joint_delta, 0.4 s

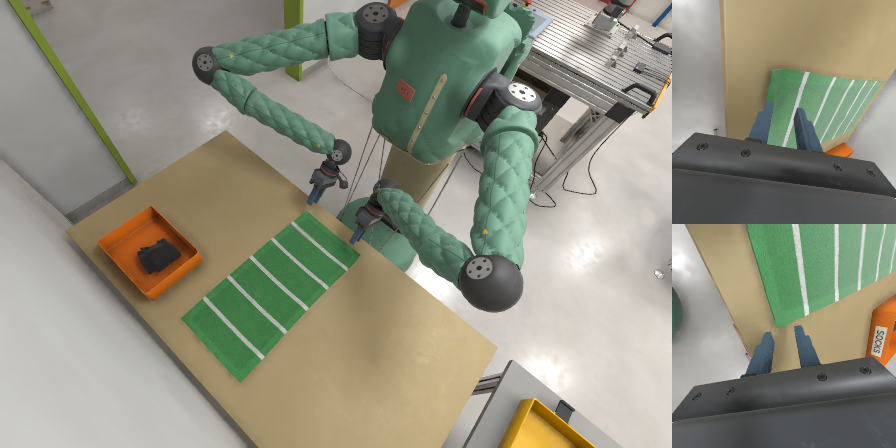R joints 75 43 -121 144 17 -89 23, 461 -123 865, 56 1 -83, 83 0 56, 30. L joints 94 25 -139 142 -156 83 45, 473 94 866, 56 0 -83, 83 0 56, 30. Torso joints 755. Base. Camera 1015 335 1924, -44 -27 -86, -66 74 10

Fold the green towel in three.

R499498501499501498501500 L500501499500499500500500 B500500500
